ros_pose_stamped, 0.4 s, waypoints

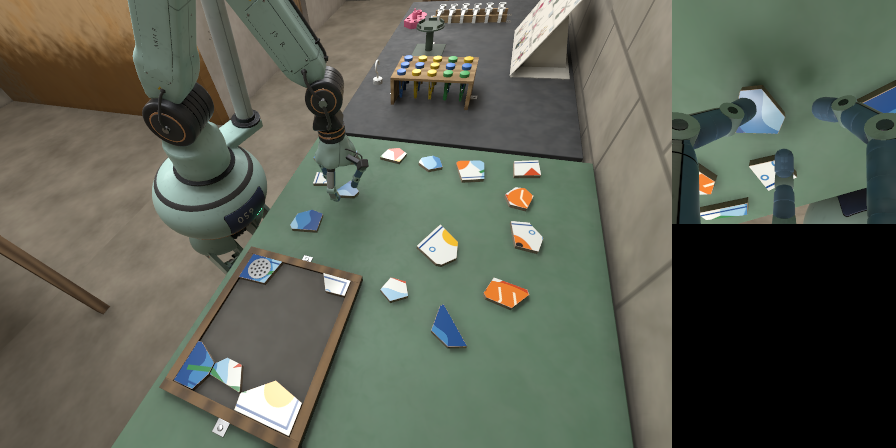R 298 137 45, 0 -1 -100, -66 -75 1, 53, tips 0 -34 147, 30 17 147, -29 17 147. Base. Camera 696 -305 596, -46 46 -76, 80 58 -14
pose: {position: {x: 0.2984, y: 0.1366, z: 0.0451}, orientation: {x: 0.935, y: -0.353, z: 0.004, w: 0.006}}
gripper: {position: 0.0525}
thumb: {thumb_x: 0.0000, thumb_y: -0.0341, thumb_z: 0.1468}
index: {index_x: 0.0300, index_y: 0.0171, index_z: 0.1469}
middle: {middle_x: -0.0295, middle_y: 0.0172, middle_z: 0.1469}
base: {forward: 0.0000, left: 0.0000, turn_left: 0.000}

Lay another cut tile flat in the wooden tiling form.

pose: {position: {x: 0.2975, y: 0.1651, z: 0.0371}, orientation: {x: 0.949, y: -0.315, z: 0.002, w: -0.001}}
gripper: {position: 0.0528}
thumb: {thumb_x: 0.0000, thumb_y: -0.0338, thumb_z: 0.1468}
index: {index_x: 0.0302, index_y: 0.0172, index_z: 0.1471}
middle: {middle_x: -0.0298, middle_y: 0.0174, middle_z: 0.1469}
base: {forward: 0.0001, left: 0.0000, turn_left: 0.000}
